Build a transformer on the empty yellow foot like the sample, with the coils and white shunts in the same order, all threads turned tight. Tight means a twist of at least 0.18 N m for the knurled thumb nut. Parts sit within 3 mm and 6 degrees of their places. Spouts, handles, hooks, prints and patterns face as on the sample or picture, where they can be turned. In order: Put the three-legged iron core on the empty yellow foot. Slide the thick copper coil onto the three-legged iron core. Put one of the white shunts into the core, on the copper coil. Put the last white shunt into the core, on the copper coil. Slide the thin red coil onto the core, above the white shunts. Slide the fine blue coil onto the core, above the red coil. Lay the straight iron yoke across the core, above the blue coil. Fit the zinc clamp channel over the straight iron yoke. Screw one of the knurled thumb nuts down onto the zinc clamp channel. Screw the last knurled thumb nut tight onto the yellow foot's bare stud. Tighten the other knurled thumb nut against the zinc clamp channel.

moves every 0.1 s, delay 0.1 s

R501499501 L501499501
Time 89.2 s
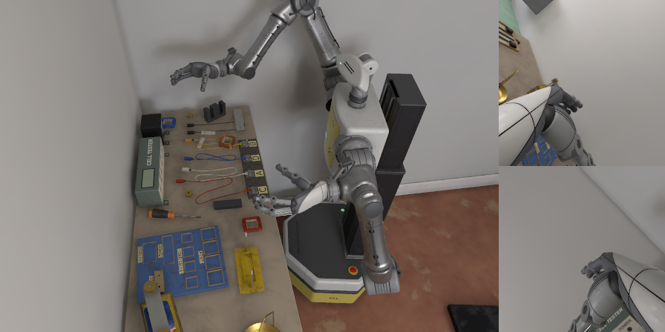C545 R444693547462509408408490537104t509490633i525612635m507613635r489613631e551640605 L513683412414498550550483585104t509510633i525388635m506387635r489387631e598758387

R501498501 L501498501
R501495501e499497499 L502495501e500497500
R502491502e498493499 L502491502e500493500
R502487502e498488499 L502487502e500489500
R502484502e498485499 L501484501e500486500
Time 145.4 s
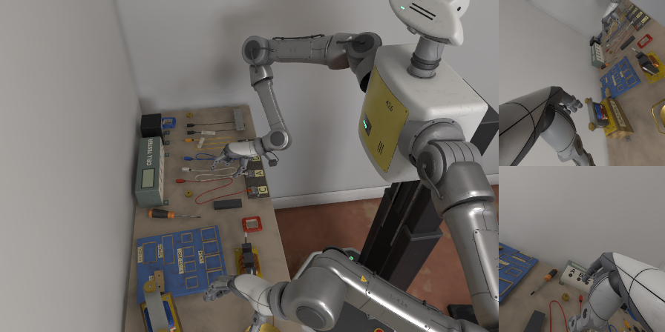C545 R477744487452587491412453507047t512508634i516594635m507547580r489543572e513666563 L492694329456587476560509421104t509510633i525388635m506387635r489387631e611669300

R487505554499504498500e528488541
R487505554500504496500e528486537
R486505554500503494500e524479530
R486506553500503492500e520475524
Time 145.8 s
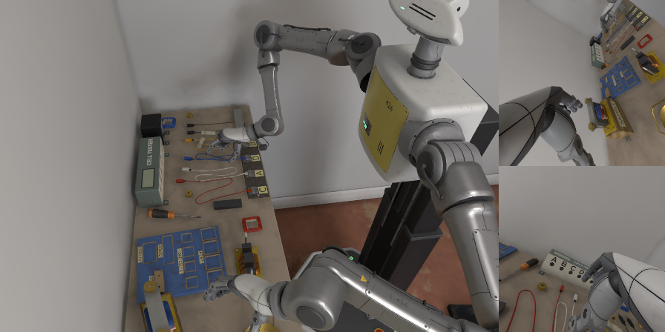C545 R471747510457590493410458512047t512508634i516594635m507547580r489543572e525659579 L492694329456586476560509421104t509510633i525388635m506387635r489387631e611669300

R486507553501504491500e518476520
R486508553501504490500e517478517
R486508553501503489500e514479513
R486508553501503489500e511482510
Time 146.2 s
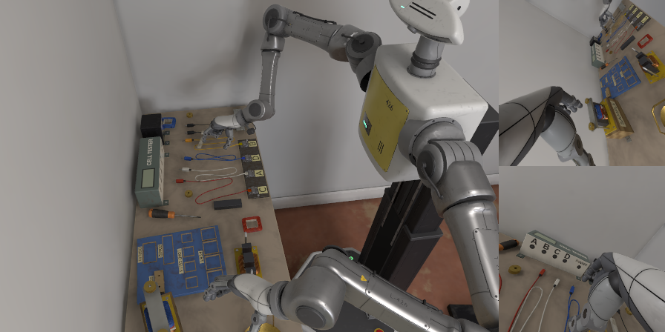C545 R465751532470595496406471516047t512508634i516594635m507547580r489543572e532649587 L492694329456587476561509421104t509510633i525388635m506387635r489387631e611669300

R485507553501504489500e509485508
R485507553501504490500e507487506
R485506552501503490500e504489503
R486508553502503489500e500492500
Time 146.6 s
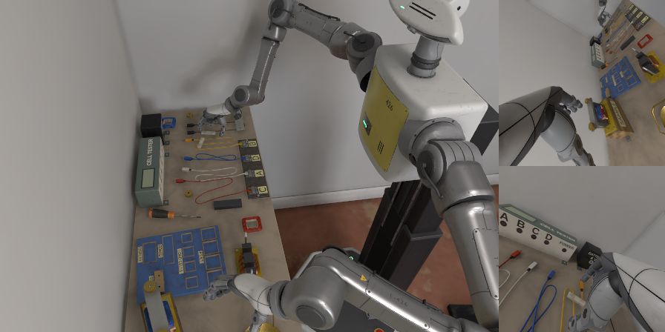C545 R459755554485599498403486520047t512508634i516594635m507547580r489543572e536644590 L492694329456586476561509421104t509510633i525388635m506387635r489387631e611669300

R486510552502504489500e496496497
R487512549501504490500e490499493
R491517535501503493500
R495520518
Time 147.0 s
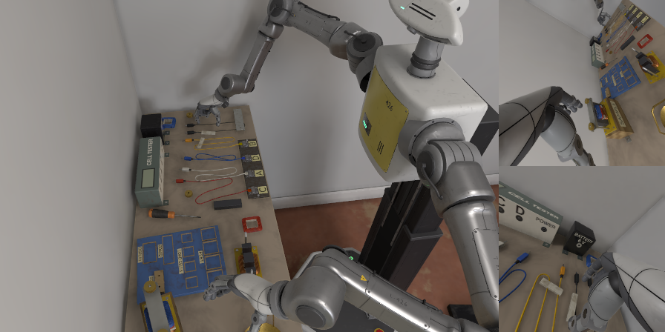C545 R454760574499600499403500525047t512508634i516594635m507547580r489543572e534643588 L491694329456586476561508421104t509510633i525388635m506387635r489387631e611668300

R500518507
R501508502501500500500
hold
R501499499
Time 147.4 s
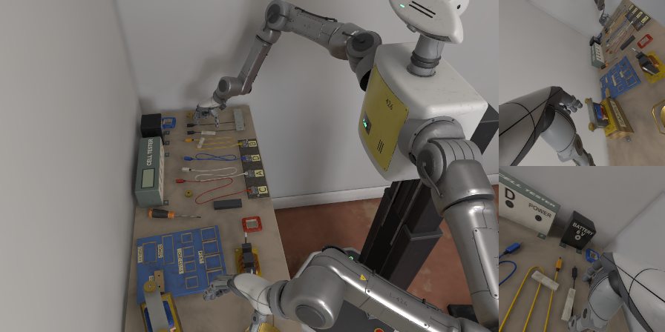C545 R454766576501600500403501525047t512508634i516594635m507547580r489543572e533648587 L492694329456587476561508421104t509510633i525388635m506387635r489387631e611669300

hold
hold
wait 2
R501499499
R501499498
